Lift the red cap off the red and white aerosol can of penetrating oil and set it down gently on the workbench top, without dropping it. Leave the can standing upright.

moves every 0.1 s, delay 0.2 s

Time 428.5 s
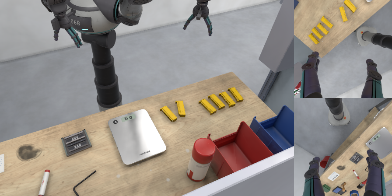C546 R428620431500600500593500463083t500450596i508549597m492549597e396567476 L546619450500600500407500537083t500550596i508451597m492451597e493574435

hold
R500502500 L500501500
R500506500e500506500 L500506500e500506500
R500512500e500514500 L500513500e500514500
R500518501e500520500 L500519500e500520500
R500523501e500522500 L500523500e500522500
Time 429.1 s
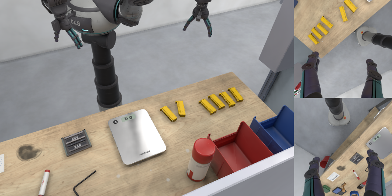C546 R428621431500600500593500463083t500450596i508549597m492549597e396568476 L546620450500600500407500537083t500550596i508451597m492451597e493575435

R500528500e500523499 L500527501e500523499
R500526500e500522499 L500525501e500522499
R500521500e500521500 L500522500e500521500
R499520500e500521501 L500520500e500521500
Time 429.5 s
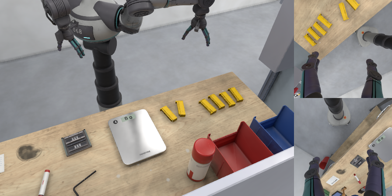C546 R428633431500600500593500463083t500450596i508549597m492549597e396577476 L547632450500600500407500537083t500550596i508451597m492451597e493584435

R499520500e500521500 L500520500e500521500
R500520500e500521500 L500520500e500521500
R500520500e500521500 L499520500e500521500
R500520501e500521500 L499520501e500521500
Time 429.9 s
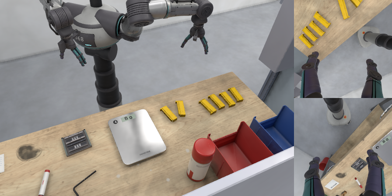C546 R428641431500600500593500463083t500450596i508549597m492549597e396586476 L547641450500600500407500537083t500550596i508451597m492451597e493594435

R500521501e500521500 L500521501e500521500
R500521500e500521500 L500521500e500521500
R500520500e500521500 L500520500e500520500
R500520500e500520500 L500520500e500520500
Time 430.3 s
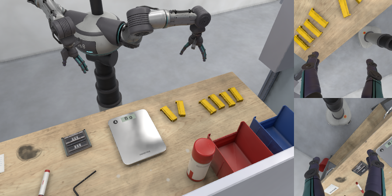C546 R428651432500600500593500463083t500450596i508549597m492549597e396595476 L546650450500600500407500537083t500550596i508451597m492451597e493603435

R500518500e500520501 L500518500e500520501
R500513500e500519502 L500513500e499519501
R500506501e500511501 L500506500e499511501
hold
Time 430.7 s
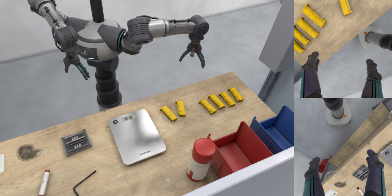C546 R428658431500600500593500463083t500450596i508549597m492549597e396604476 L546657450500600500407500537083t500550596i508451597m492451597e493611435

hold
R500501500
hold
hold
R499497497501504498500 L498501493497497499500
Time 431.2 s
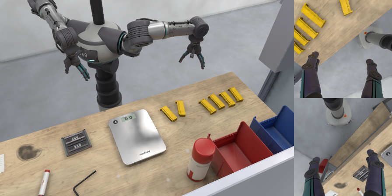C546 R428660432500600500593500463083t500450596i508549597m492549597e396607476 L546659450500600500407500537083t500550596i508451597m492451597e493614435

R498494494502509494500 L495501483492494497500
R497490490503514491500 L492502472487490495500
R496487487503518488500 L491503464483487494500e479503494
R496486485504521487500 L490504459481485493500e476506493
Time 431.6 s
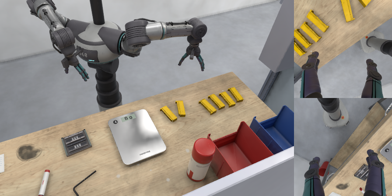C546 R427658430506600502589496455083t500450596i508549597m492549597e395608475 L545659445503600493405505531083t500550596i508451597m492451597e491614435

R496486485504521487500 L490504458480485493500e473507493
R496486486504521487500 L489504459480485493500e472509494
R497486486504521486500 L489504459481485493500e471511494
R496486486504521486500 L489504459481485493500e471514494
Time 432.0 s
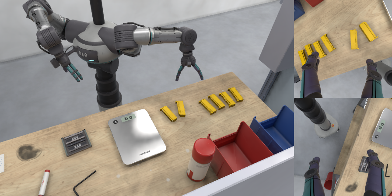C546 R426652423525597503569484430083t500450596i508549597m492549597e392610473 L541661427518593468402520506083t500550596i508451597m492451597e481616432

R496486486504521487500 L490504458480485493500e471517494
R497485486504521487500 L490504458480485493500e471520495
R497486486504521486500 L489505459481485494500e471524496
R496486486503520486500 L489505458481486493500e472527496
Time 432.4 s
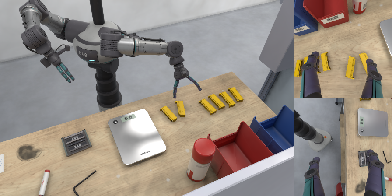C546 R425646417544590498540478411083t500450596i508549597m492549597e388612471 L537663408536578449407528477083t500550596i508451597m492451597e468622429

R496486486503520487500 L490504458481485493500e475529497
R497486486504521487500 L490504458480485493500
R497486487504521487500 L489505457480485493500
R497486487504521487500 L489505457481485493500
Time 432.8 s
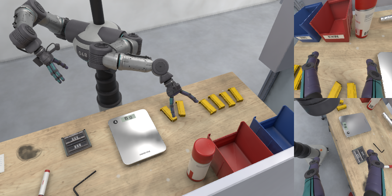C546 R424639411559580486506478403083t500450596i508549597m492549597e385613470 L533664390556557440418527449083t500550596i508451597m492451597e456633428

R497486487504521486500 L489505458481485493500
R497485486504521486500 L490505458481485493500
R497486486504520487500 L490504457481485493500
R498487488503518488500 L491503461482487493500
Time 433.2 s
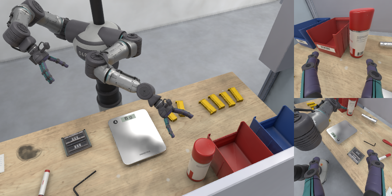C546 R423634406567570473476485404083t500450596i508549597m492549597e383613471 L529666374572537441432518429083t500550596i508451597m492451597e451643427

R499489490503516490500 L492502468485489494500
R499493494502511493500 L495501479490492496500
R499496497501506496500 L497500488494495498500
R499498499
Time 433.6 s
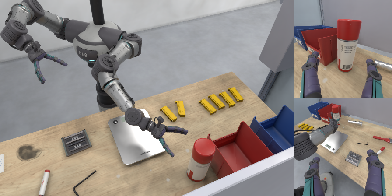C546 R422628399568559456447498415083t500450596i508549597m492549597e383612472 L525668356586514451450503413083t500550596i508451597m492451597e459644423

R500499499500501500500
L500499500
hold
L501500500t500499500i500501500m500501500
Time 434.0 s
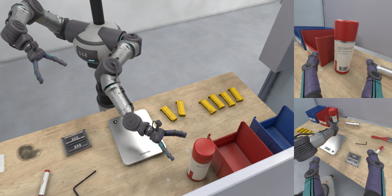C546 R421627399568557454444500417083t500450596i508549597m492549597e383612472 L525668354588511453453500412083t500550596i508451597m492451597e462646421

L510507494t500498501i500502501m500502501
L522518485499500499500t500489504i500508503m500508503
L528520482t500498500i500502500m500502500
L528516484t500493502i500506502m500506502
L523509488t500484502i500512502m500512502
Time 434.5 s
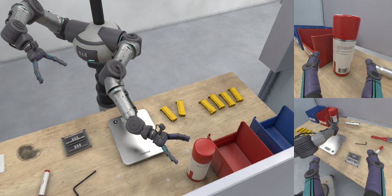C546 R421627399568557454444500417083t500450596i508549597m492549597e383612472 L529672351588510453453500412083t500547597i508453598m492453598e469650419

L518505491t500503499i500497499m500497499
L512501494t500498500i500502500m500502500
L507499498t500512496i500492497m500492497
L503499499t500507497
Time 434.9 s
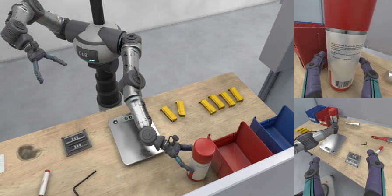C546 R421627399568557454444500417083t500450596i508549597m492549597e383612472 L539677345588510453453500412064t500537600i508461600m492461600e486659418

hold
hold
hold
hold
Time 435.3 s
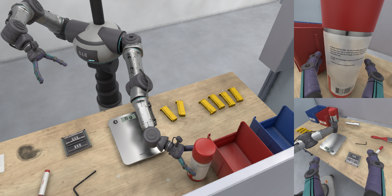C546 R421627399568557454444500417083t500450596i508549597m492549597e383612472 L542676345588510453453500412080t500546597i508455597m492455597e492663419

hold
Lt500496500i500502500m500502500
Lt500493500i500506500m500506500
Lt500490500i500509500m500509500
Lt500489500i500511500m500511500
Lt500491500i500511500m500511500
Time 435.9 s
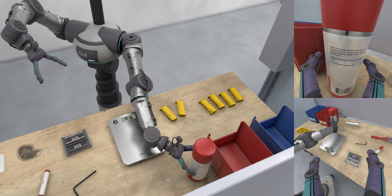C546 R421627399568557454444500417083t500450596i508549597m492549597e383612472 L542676345588510453453500412074t500543596i508457597m492457597e491663418

Lt500498501i500501500m500501500
Lt500489502i500510501m500510501
Lt500471498i500523499m500522499
Lt500459490i500532495m500532495
